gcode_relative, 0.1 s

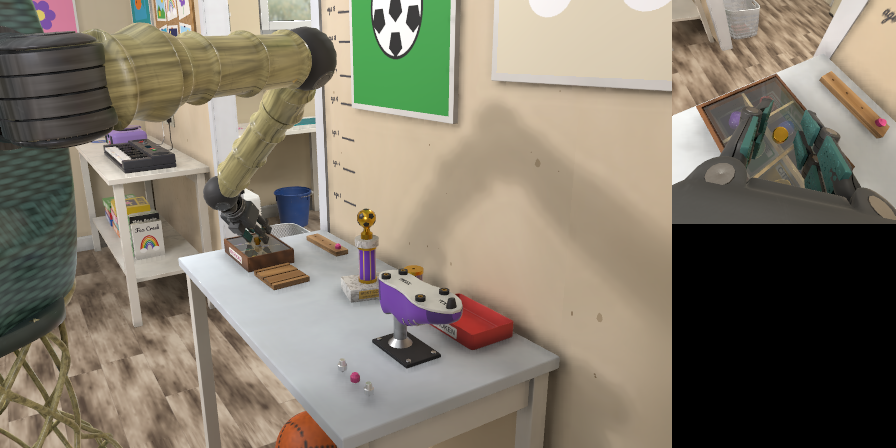R 895 98 832, 73 10 -68, 14 -99 0, 40. Base. Camera -407 -877 1344, 84 46 -29, 48 -88 -3

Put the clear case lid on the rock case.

G91 G1 X0.2 Y-0.4 Z1.2 A0.0 B0.0 C0.0 S67.7
